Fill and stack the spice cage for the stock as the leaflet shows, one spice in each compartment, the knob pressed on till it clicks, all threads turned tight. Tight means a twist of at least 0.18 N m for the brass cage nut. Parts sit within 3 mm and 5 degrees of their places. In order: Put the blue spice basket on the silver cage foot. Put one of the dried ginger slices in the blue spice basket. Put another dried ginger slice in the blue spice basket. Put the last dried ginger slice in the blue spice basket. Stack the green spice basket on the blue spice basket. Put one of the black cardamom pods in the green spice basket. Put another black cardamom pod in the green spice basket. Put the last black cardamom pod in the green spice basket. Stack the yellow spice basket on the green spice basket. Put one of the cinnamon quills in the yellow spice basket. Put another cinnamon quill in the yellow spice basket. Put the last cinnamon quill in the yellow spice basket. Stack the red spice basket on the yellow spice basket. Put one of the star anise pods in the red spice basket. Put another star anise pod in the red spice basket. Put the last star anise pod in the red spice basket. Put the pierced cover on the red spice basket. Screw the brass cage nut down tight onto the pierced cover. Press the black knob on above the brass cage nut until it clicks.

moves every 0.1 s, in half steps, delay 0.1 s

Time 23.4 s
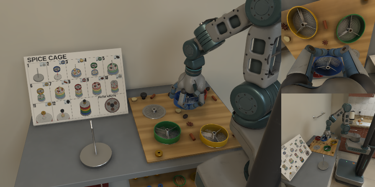C534 R544656458500600509429494570082t500484655i516500655m500586658r414500658e580545411

R414460454500512500500t500502499i491503495m498480504r520503504
R415462453500512500500i491503495m498480504r520503504
R415464453499512502500i491503495m498480504r520504504
R413464452499512502500i491503496m498480504r520504504
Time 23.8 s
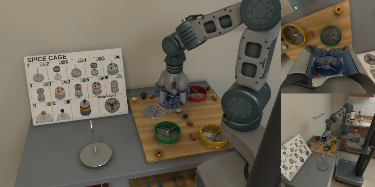C534 R524647446501600509437494578082t500484655i516500655m500586658r414500658e572544404

R412466454500512500500i491503496m498480504r520504504
R412468454500512500500i492503496m498480504r519504504
R413468452500512500500i492504496m497480504r519504504
R413468452500512500500t500501500i492504496m497481504r519504504
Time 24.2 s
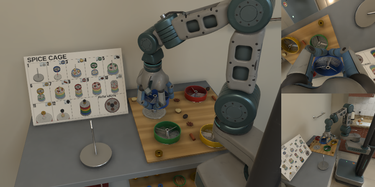C534 R505640436502600509445494583083t500484655i516500656m500586658r414500658e562545401

R413470452499512502500i492504496m497481504r519504504
R411472451499512502500i492504496m497480504r519504504
R413474452500514500500i492504496m497480504r519505504
R411474451500514500500i493504496m497481504r519505504
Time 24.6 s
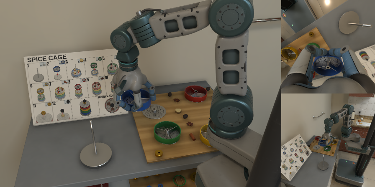C534 R486633426503600508454494588083t500484655i516500656m500586658r414500658e548546398

R411476451502514501500i493504497m497481504r518505504
R411478451502514501500i493504497m497481504r518505504
R409484451499514502500t499501500i493504497m497481504r519505504
R409490451499514502500i493504497m497481504r519505504
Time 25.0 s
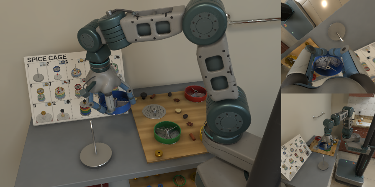C534 R469629416504600508462494592083t500483655i516500656m500585658r414500658e536549395

R418500456502516501500i493505497m497481504r519505504
R429510459502516501500i493505496m497482503r518505503
R452520473501512503500i493505496m496482503r518505503
R477528488501508503500i494505496m496482503r518505503
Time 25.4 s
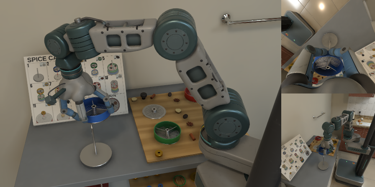C534 R452630407505600507473494596083t500483656i516500656m500585658r414500658e520555389

R494522498i494505497m496482504r518505504
R500510500i494505497m496482504r518505504
R502500501500500500500i494505497m496482504r518505504
Ri494505497m496481503r519505504
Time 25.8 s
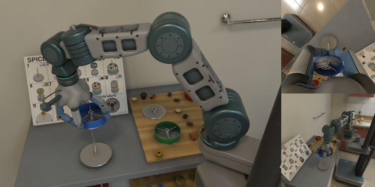C534 R450634406504600508476494597083t500483656i516500656m500585658r414500658e517557389

Ri494505497m496481503r519505504
R496502499i494505497m496482503r519505504
R492504497i494505497m496484503r518505504
R492506497t499501499i494505497m496483503r518505504
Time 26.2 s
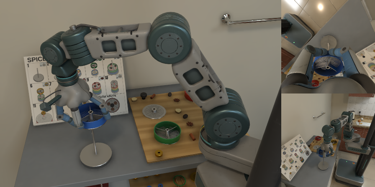C534 R449634406505600507476494597083t500483656i516500656m500585658r414500658e516558388

R496508499i494505497m496482504r519505504
R500508500i494504497m496481504r519505504
R500510500t499501500i494504497m496482504r519505504
Rt499501500i494504497m496482504r519505504
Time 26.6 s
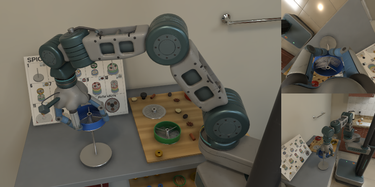C534 R449636406505600507476494597083t500483655i516500656m500585658r414500658e515558389

Rt499501500i494504497m496482504r518505504
Ri494504497m496481503r518505504
Rt499501499i494504497m496481503r519505504
R503500499t499501499i494504497m496482503r519505504
R503514499t499501499i494504497m496484503r518505504
R500536500t499501500i494504497m496483503r518505504
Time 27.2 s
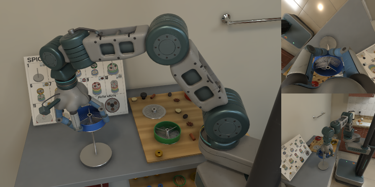C534 R449637406504600508476494597083t500483655i516500656m500585658r413500658e515558389

R500554500t499501500i494504497m496482504r519505504
R500564500t499501500i494504497m496481504r519505504
R502570501i494504497m496482503r519505504
R500570500t499501499i494504497m496483503r518505504
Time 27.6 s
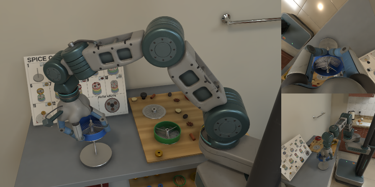C534 R449649406505600508476494597083t500483656i516500656m500585658r413500658e513560390

R500570500t499501499i494504497m496483503r518505504
R501570498t499501499i494504497m496483503r518505504
R500570500i494504497m496482503r519505504
R502568501t499501500i494504497m496482503r519505504
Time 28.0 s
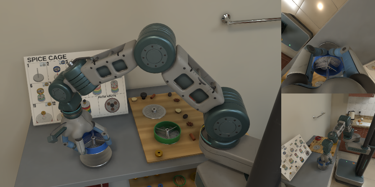C534 R449665406505600507476494597083t500483655i516500656m500585658r413500658e509564391

R502556501t499501500i495504497m496483503r518505504
R500542500t499502500i495504498m496483504r518505504
R500524500i495504497m496483503r518505504
Rt499501499i494504497m496482503r519505504
